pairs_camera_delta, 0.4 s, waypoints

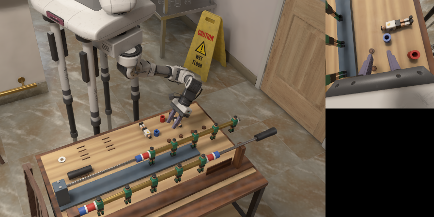R 45 75 1816, -48 83 29, -52 -54 67, 40. Base. Camera 1371, 4 -73 -68

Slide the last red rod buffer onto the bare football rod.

position x=-41 y=-63 z=+55 rotation rx=-1.8 ry=-5.1 rz=+10.7 | base forward=+0 left=+0 turn_left=+0.0
